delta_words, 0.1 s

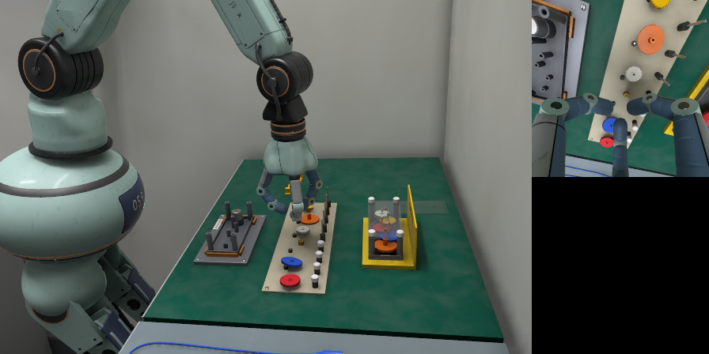R 15 411 808, -1 100 0, 92 1 -39, 19, tips 0 -18 132, 15 9 132, -15 9 132. Base. Camera 475, -3 38 92, 100 8 0

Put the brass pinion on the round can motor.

R right 11 down 23 near 7 cw 6 tipright 1t500500500i500500500m500500500 B500500500
